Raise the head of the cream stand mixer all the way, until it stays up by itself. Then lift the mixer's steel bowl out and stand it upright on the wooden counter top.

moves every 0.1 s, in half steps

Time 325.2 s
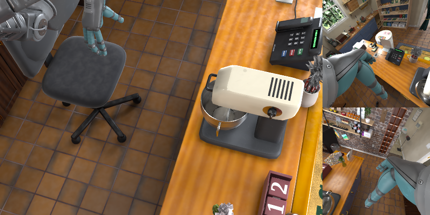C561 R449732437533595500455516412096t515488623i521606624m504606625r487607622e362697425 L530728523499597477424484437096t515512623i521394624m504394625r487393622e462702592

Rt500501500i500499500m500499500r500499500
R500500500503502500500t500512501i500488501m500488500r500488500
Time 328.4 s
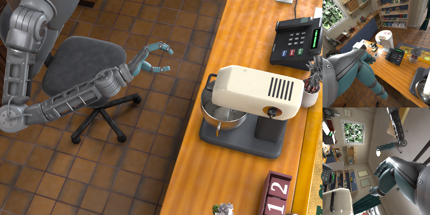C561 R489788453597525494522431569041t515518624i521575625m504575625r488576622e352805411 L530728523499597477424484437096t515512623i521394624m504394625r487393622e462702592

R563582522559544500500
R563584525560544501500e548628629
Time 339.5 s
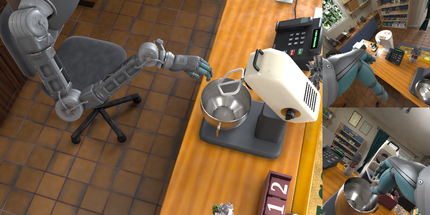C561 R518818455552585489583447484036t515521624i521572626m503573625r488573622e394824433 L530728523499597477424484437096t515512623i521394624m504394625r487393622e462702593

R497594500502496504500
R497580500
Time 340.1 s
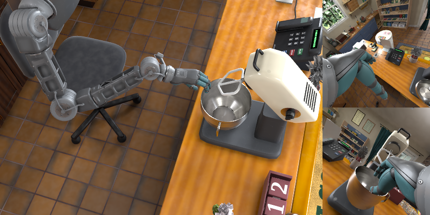C561 R517837455550586492585449485036t515521624i521572626m503573625r488573622e388828435 L530728523499597477424484437096t515512623i521394624m504394625r487393622e462702593

hold
hold
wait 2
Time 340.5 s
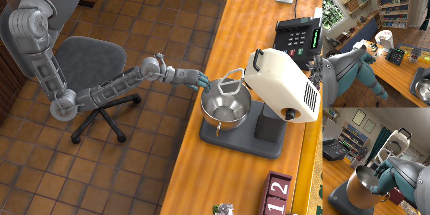C561 R517837455550586491585449486036t515521624i521572626m503573625r488573622e388827435 L530728523499597477424484437096t515512623i521394624m504394625r487393622e462702593

R501506498t500504500i500494500m501495500r500495500
R501516498
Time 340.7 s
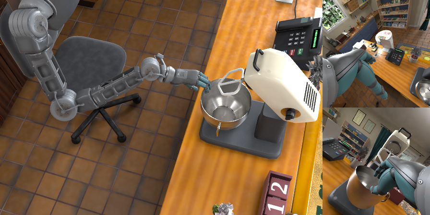C561 R517838455550586491585449486031t515523624i521569626m504570625r488570622e388827435 L530728523499597477424484437096t515512623i521394624m504394625r487393622e462702593

R503534500t500504500i500494500m500495500r500495500
R504546501502500501500t500504500i500494500m500495500r500495500
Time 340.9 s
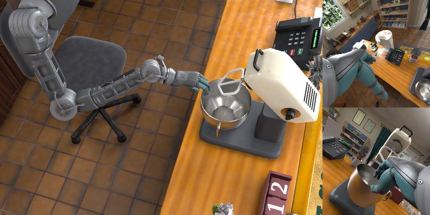C561 R518841455550586491585449486026t515525624i521566626m504567625r488567622e387828436 L530728523499597477424484437096t515512623i521394624m504394625r487393622e462702593

R504554501i500494500m500495500r500495500
R504556501t500504500i500494500m500495500r500495500e496508512
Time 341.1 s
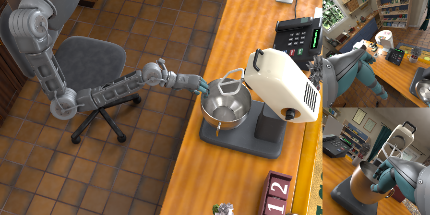C561 R518847455549587492585450485020t515527624i521562626m504564625r488564622e387829437 L530728523499597477424484437096t515512623i521394624m504394625r487393622e462702593

R503552500t500504500i500494500m500495500r500495500e496508512
R503542500t500504500i500494500m500495500r500495500e496506512
